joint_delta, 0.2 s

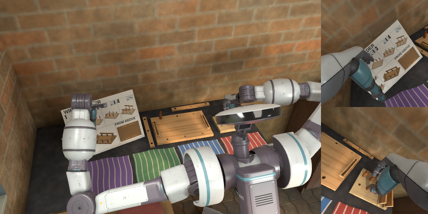R joints 150 60 -109 136 63 -74 80, 625 -180 124, 1 0 -100, 100 0 1, 30, tips 21 33 153, 30 83 154, 6 83 155. L joints 41 75 32 109 78 -93 10, 593 613 247, 0 0 -100, -100 0 0, 119, tips 21 14 152, 30 -130 154, 6 -130 154. Torso joints 286. Base. Camera -582 509 1261, 76 -17 -63, -22 -97 -1

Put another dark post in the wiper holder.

R475513491507467509504501t500500500i500500500m500500500 L500501499499500501500500 B500500500
